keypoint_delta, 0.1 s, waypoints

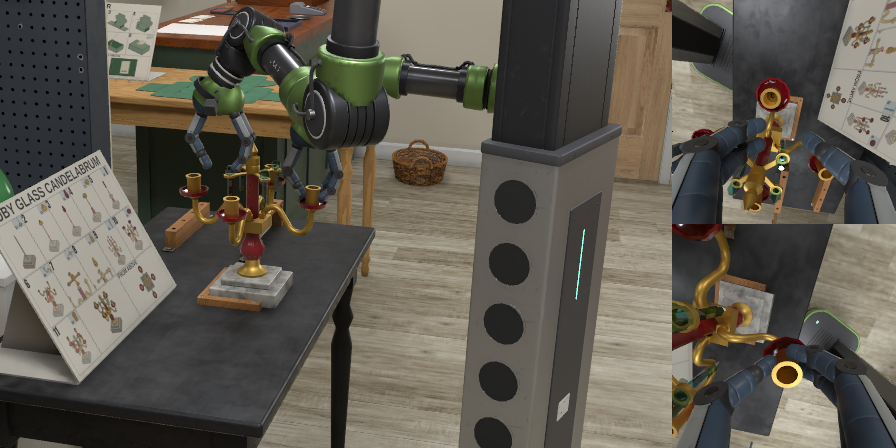R -28 533 1775, -4 100 0, 99 3 12, 13, tips 0 -16 144, 12 11 144, -12 19 146. L -186 464 1717, 5 100 2, -99 4 16, 37, tips 0 27 145, 12 -27 147, -12 -27 146. Base. Camera 1491, 1 32 95, 100 -3 0

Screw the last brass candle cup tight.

R500500499515500503488499500t500522490i500493497m500476489 L522532466487498492497502516t500500500i500500500m500500500 B500500500
